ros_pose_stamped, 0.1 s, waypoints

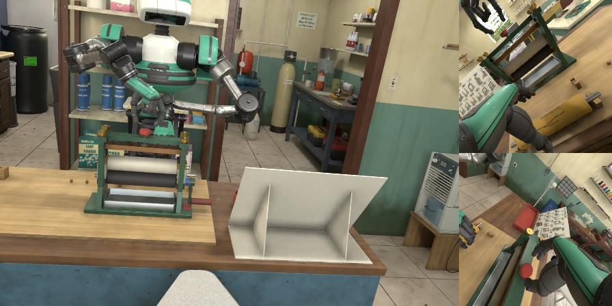R 576 -1 313, 2 0 -100, 8 100 0, 47, tips 15 16 124, 24 78 125, 6 78 125, -10 40 66, -22 39 59. L 334 32 117, 14 -1 -99, -99 0 -14, 96, tips 15 12 123, 21 -104 125, 4 -106 126, -12 -103 122, -29 -100 105. Base. Camera 1789 88 630, -94 14 -31, 11 99 12
right_pose: {position: {x: 0.5759, y: -0.0010, z: 0.3132}, orientation: {x: 0.041, y: 0.999, z: -0.002, w: 0.008}}
right_gripper: {position: 0.0472}
right_thumb: {thumb_x: 0.0152, thumb_y: 0.0159, thumb_z: 0.1242}
right_index: {index_x: 0.0236, index_y: 0.0779, index_z: 0.1251}
right_middle: {middle_x: 0.0063, middle_y: 0.0784, middle_z: 0.1252}
right_ring: {ring_x: -0.0102, ring_y: 0.0399, ring_z: 0.0659}
right_little: {little_x: -0.0215, little_y: 0.0387, little_z: 0.0594}
left_pose: {position: {x: 0.3343, y: 0.0317, z: 0.1174}, orientation: {x: -0.706, y: 0.704, z: -0.052, w: 0.048}}
left_gripper: {position: 0.0960}
left_thumb: {thumb_x: 0.0149, thumb_y: 0.0121, thumb_z: 0.1230}
left_index: {index_x: 0.0213, index_y: -0.1042, index_z: 0.1248}
left_middle: {middle_x: 0.0041, middle_y: -0.1059, middle_z: 0.1256}
left_ring: {ring_x: -0.0122, ring_y: -0.1026, ring_z: 0.1220}
left_little: {little_x: -0.0285, little_y: -0.1004, little_z: 0.1045}
base: {forward: 0.0000, left: 0.0000, turn_left: 0.000}

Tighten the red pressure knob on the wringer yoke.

right_pose: {position: {x: 0.5762, y: -0.0010, z: 0.3093}, orientation: {x: 0.047, y: 0.999, z: -0.002, w: 0.008}}
right_gripper: {position: 0.0474}
right_thumb: {thumb_x: 0.0153, thumb_y: 0.0163, thumb_z: 0.1242}
right_index: {index_x: 0.0237, index_y: 0.0774, index_z: 0.1252}
right_middle: {middle_x: 0.0063, middle_y: 0.0777, middle_z: 0.1251}
right_ring: {ring_x: -0.0103, ring_y: 0.0410, ring_z: 0.0648}
right_little: {little_x: -0.0213, little_y: 0.0386, little_z: 0.0593}
left_pose: {position: {x: 0.3356, y: 0.0328, z: 0.1090}, orientation: {x: -0.706, y: 0.705, z: -0.049, w: 0.047}}
left_gripper: {position: 0.0788}
left_thumb: {thumb_x: 0.0149, thumb_y: -0.0032, thumb_z: 0.1247}
left_index: {index_x: 0.0212, index_y: -0.0937, index_z: 0.1256}
left_middle: {middle_x: 0.0041, middle_y: -0.0956, middle_z: 0.1256}
left_ring: {ring_x: -0.0123, ring_y: -0.0936, ring_z: 0.1216}
left_little: {little_x: -0.0277, little_y: -0.0949, little_z: 0.1070}
base: {forward: -0.0001, left: 0.0000, turn_left: 0.001}
